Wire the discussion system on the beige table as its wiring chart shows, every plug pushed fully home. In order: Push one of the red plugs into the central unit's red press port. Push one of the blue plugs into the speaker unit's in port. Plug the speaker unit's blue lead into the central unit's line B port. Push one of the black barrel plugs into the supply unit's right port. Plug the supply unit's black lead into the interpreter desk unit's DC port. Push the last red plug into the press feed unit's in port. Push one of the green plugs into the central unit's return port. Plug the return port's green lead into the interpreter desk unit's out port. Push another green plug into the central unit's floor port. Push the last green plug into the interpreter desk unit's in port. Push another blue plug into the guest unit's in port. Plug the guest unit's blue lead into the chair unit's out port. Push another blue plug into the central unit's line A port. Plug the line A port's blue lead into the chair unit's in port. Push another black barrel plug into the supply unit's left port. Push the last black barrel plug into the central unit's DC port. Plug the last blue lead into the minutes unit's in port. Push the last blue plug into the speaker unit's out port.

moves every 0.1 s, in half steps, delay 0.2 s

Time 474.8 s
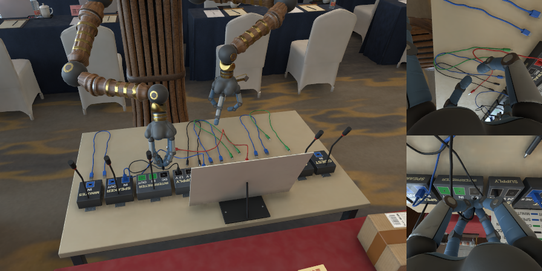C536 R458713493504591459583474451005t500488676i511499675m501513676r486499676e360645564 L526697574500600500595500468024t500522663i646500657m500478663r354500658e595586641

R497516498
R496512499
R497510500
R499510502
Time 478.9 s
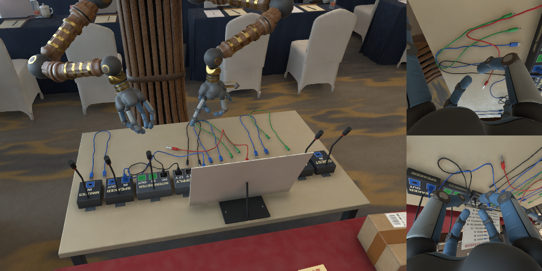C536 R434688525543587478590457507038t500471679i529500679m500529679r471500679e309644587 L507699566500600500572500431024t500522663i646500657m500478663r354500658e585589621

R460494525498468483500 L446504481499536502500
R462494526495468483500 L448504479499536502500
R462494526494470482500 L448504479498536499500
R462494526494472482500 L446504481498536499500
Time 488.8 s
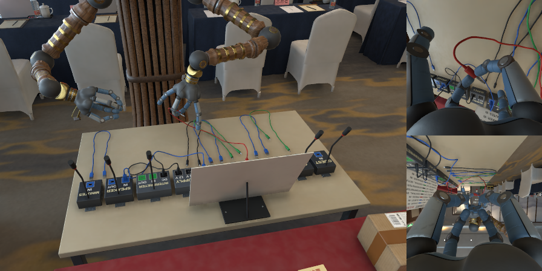C536 R403682549586548517519438576038t500471679i529500679m500529679r471500679e292658628 L471696562465593493546524586008t500514661i616500677m500486661r384500677e580627628

R556504516501500488500e525526497 L507494508512470514500e506524535
R579508522504500482500e543544501 L505496507512470514500e503526535
R585508524505500481500e550550504 L504494508513470516500e501528537
R584508526505500481500e553548507 L505494509513470516500e501528537
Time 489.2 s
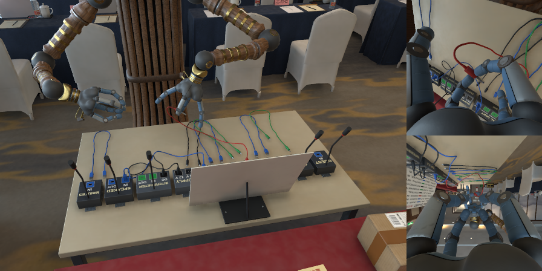C536 R411682551589542518515436575038t500471679i529500679m500529679r471500679e297663629 L471695563456590491518518597008t500514661i616500677m500486661r384500677e582634638

R585508524503500480500e555548508 L505494509513472516500
R585508524502500481500e557546509 L504494508513472516500
R584508523502502481500e560544511 L505494507516472515500
R583510524505502481500e561544513 L502496507513478513500
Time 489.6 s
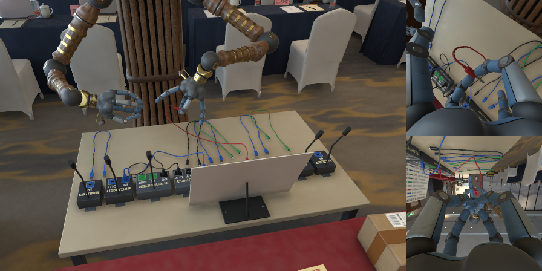C536 R430684556594528520505432573038t500471679i529500679m500529679r471500679e309673630 L472693565448585490493508599008t500514661i616500677m500487661r384500677e582640647

R583510524505500481500e563542511
R564506520502500484500e549530508
R528502510e525514504
R503500502
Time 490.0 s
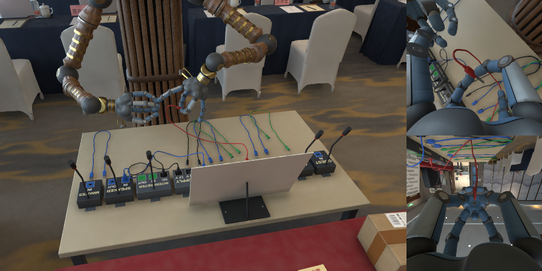C536 R449686561597513520495430571038t500471679i529500679m500529679r471500679e322682633 L473693566444582489480500598008t500514661i616500677m500487661r384500677e581643651

L499498502
hold
hold
hold
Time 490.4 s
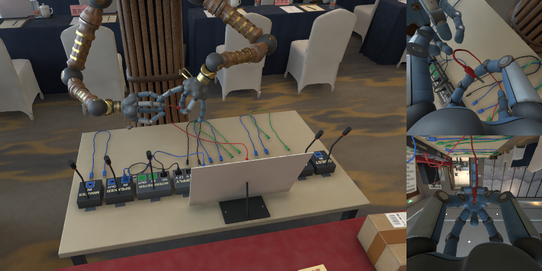C536 R450686561597512520494430571038t500471679i529500679m500529679r471500679e323682633 L473693565444582489481500598008t500514661i616500677m500487661r384500677e582643651

R496498502 L498498503
hold
hold
hold
R525510507
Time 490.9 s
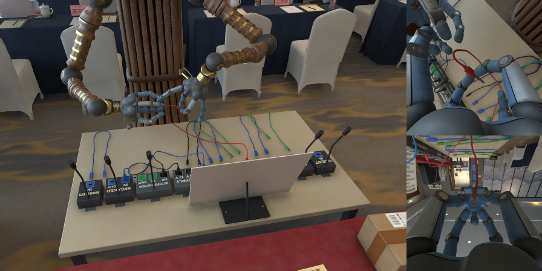C536 R450686561597512520494430571038t500471679i529500679m500529679r471500679e322682633 L473693566444582489481500598008t500514661i616500677m500487661r384500677e582643651

R547520512
R553518514
R547510512
R541500512
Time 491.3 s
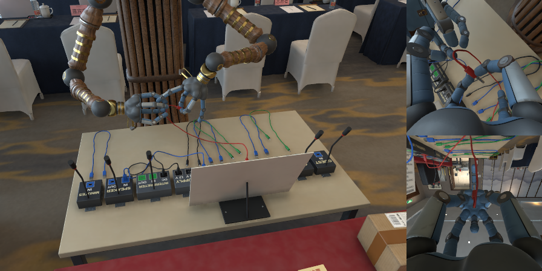C536 R457689562597512520494430571038t500471679i529500679m500529679r471500679e327684632 L472693566444582489481500598008t500514661i616500677m500487661r384500677e582643651

R534494509e511502489
R528492510
R524492509
R513494506
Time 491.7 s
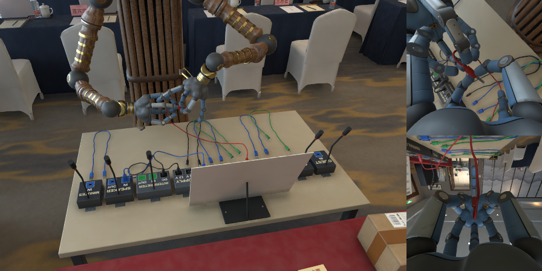C536 R466689564597512520494430571038t500471679i529500679m500529679r471500679e331685630 L473693566444582489481500598008t500514661i616500677m500487661r384500677e581643651

hold
hold
Rt500503500i497500500m500497500r503500500
Rt500509500i491500500m500491500r509500500
Rt500513500i487500500m500488500r513500500
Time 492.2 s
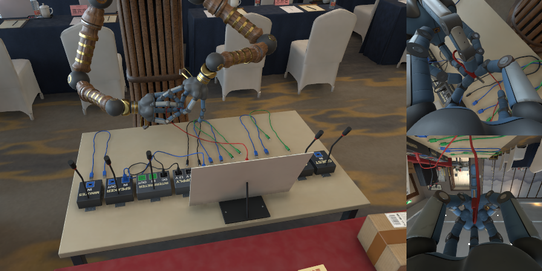C536 R468688565597512520494430571038t500471679i529500679m500529679r471500679e332686630 L473693566444582489481500598008t500514661i616500677m500487661r384500677e581643651

Rt500513500i487500500m500487500r513500500
Rt500505498i491500496m500493497r507500497
Rt500513492i478500487m500481489r519500488
Rt500521486i468500478m500471480r529500480
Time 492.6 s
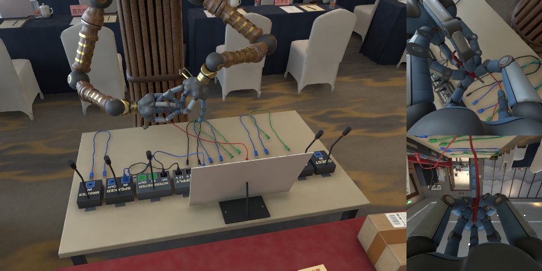C536 R468688565597512520494430571015t500483681i520500682m500518680r483500680e332686630 L473693566444582489481500598007t500514661i616500677m500487661r384500677e582643651

Rt500522486i467500477m499471480r529501480
Rt500524484i462500472m498467475r532502476
Rt500525483i460500470m498466474r533502475
Rm497465473 Lm498523481
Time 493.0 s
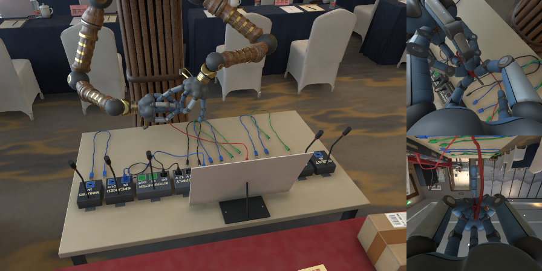C536 R468688565597513520495430571009t500485678i518500679m502514677r487499677e332686630 L473692565444582489481500598007t500514661i616500677m501487661r384500677e582643651

L496504502500498500500
R500498503 Lt500484487m497524479
hold
R499498504
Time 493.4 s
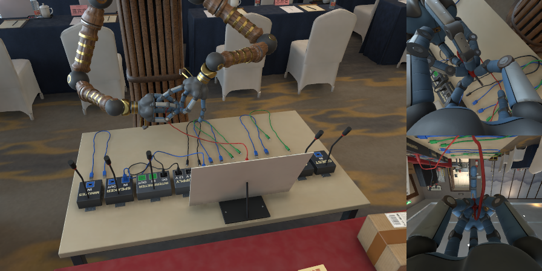C536 R468689565597513520495430571008t500485678i518500679m502514677r487499676e332685630 L473692565444582489481500598007t500514661i616500677m502487661r384500677e582643650

Lt500488490m498519485
Lt500496497m499507496
Lt500501500m499500500
Lt500501500m500499500
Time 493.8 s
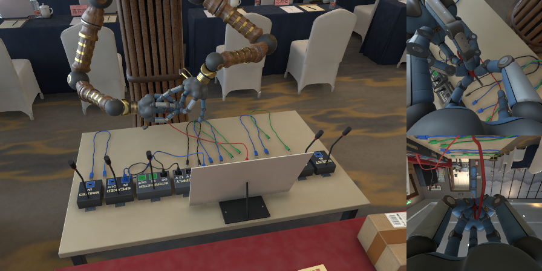C536 R468689565597513520494430571008t500485678i517500679m502514677r487499676e331686630 L473693566444582489481500598007t500514661i616500677m502487661r384500677e582643650

R502496504i465500474m496466473 Lt500501500m500498500
hold
L498498503t500503500m500497500
L507486508t500506501i512500494m499494501r487500494
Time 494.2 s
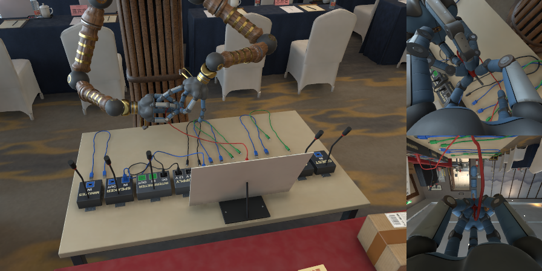C536 R468689565597512520495430571008t500485678i515500678m502514677r487499676e332686630 L473693566444582489480500598011t500516661i616500677m502485661r384500677e582643651

R500498503503502500500 L516474515t500507502i517500491m498493502r483500491
R498498503512510504500t500520487i472500480m495472480r526503482 L521472525t500504502i517500490r483500490
R498498503522516507500t500517489i476500484m495475483r522503485 L522474533t500501501i516500489m499498501r484500489
R498498506527520508500t500519488i474500483m495473482r524503484 L521478542i513500490r487500490
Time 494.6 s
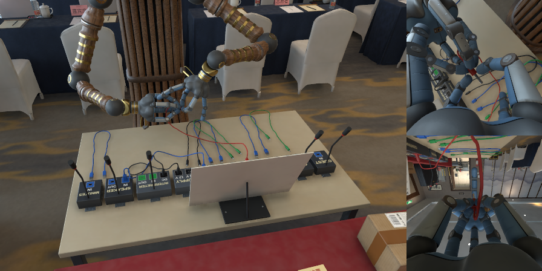C536 R468689565597512519495429570008t500486678i515500678m502514677r487499676e332686631 L475690567444582488480500598021t500521662i626500672m501480661r374500672e583642653

R498498506529520508500t500521486i470500479m495470478r528503480 L520482546i510500492r491500492
R498498503529520508500t500524483i467500475m495466474r532503476 L520484549
R498498503528520507500t500525482i466500474m495465472r533503475 L518484548i503500498r497500497
R498498506528522504500 L510490529
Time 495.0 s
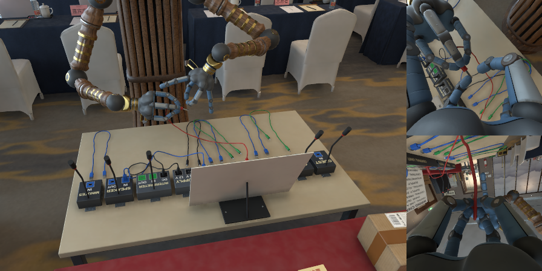C536 R468688565599516507510415552008t500485678i515500678m501514677r487499677e326684636 L480685577444582488480501598025t500522663i644500659m500478662r357500659e587639665

R498500506528522504500i465499474m495464472r534503475
R498500503528522504500t500525482m495464471r534503473
R498498503526520503500e479488501 L497500500
R499498504517512501500
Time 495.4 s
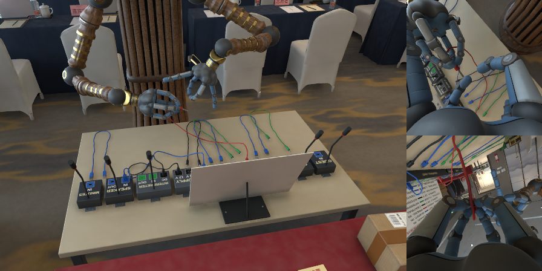C536 R468688566598519495519408533008t500486677i515500678m501514677r487499677e322683638 L483683582444582488480500598025t500522663i646500657m500478662r355500658e588639669

R499498504
Rt500524484i468499477m495466474r532504477
Rt500518489i475499484m494473481r525504484
Rr524504484
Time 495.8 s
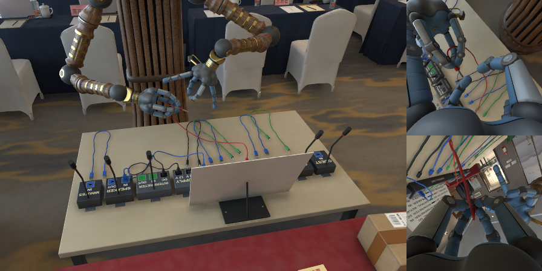C536 R468689566597521489523404518008t500486677i515500678m501514677r487499676e319682639 L483683582444582488480500598025t500522663i646500658m500478662r355500657e588638669

Ri476499484 B500505500
B500515500
B500525500
Ri477500485m494474482 B500534501
